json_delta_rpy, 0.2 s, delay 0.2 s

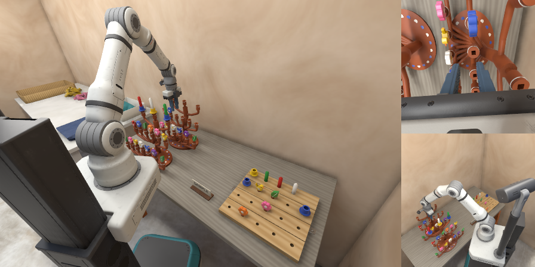R 618 -40 228, 1 0 -100, 89 -45 1, 27. Base. Camera -350 -426 667, 82 20 -53, 19 -98 -8

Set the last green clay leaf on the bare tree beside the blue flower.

{"arm": {"position": {"x": -28.7, "y": -36.6, "z": -10.1}, "rotation": {"roll": -0.2, "pitch": 0.3, "yaw": 0.1}, "grip": 0.30}}
